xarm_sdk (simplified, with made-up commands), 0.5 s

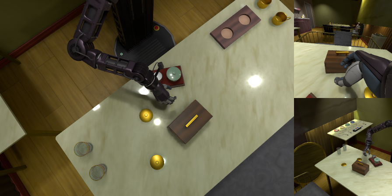R 497 -217 159, 24 54 -81, 95 -31 7, 36, tips 13 15 105, 18 63 105, 3 63 105, -11 63 102, -23 64 91. Base. Camera 581 -416 1043, -15 11 -98, 62 78 -1
arm.set_servo_cartesian([496.8, -216.5, 159.2, 175.0, -35.7, 74.9])
arm.set_gripper_position(379)
arm.move_thumb(12.6, 14.5, 104.6)
arm.move_index(17.7, 62.9, 105.4)
arm.move_middle(3.3, 63.3, 105.4)
arm.move_ring(-10.6, 62.9, 102.3)
arm.move_little(-23.4, 64.2, 91.4)
base.move(0.0, 0.0, 0.0)

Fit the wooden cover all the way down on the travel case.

arm.set_servo_cartesian([592.1, -227.1, 181.6, 176.6, -23.0, 89.2])
arm.set_gripper_position(342)
arm.move_thumb(13.1, 16.3, 104.2)
arm.move_index(17.6, 61.4, 104.8)
arm.move_middle(3.3, 61.7, 105.9)
arm.move_ring(-10.6, 62.7, 102.2)
arm.move_little(-23.4, 64.2, 91.3)
base.move(0.1, 0.0, 0.0)
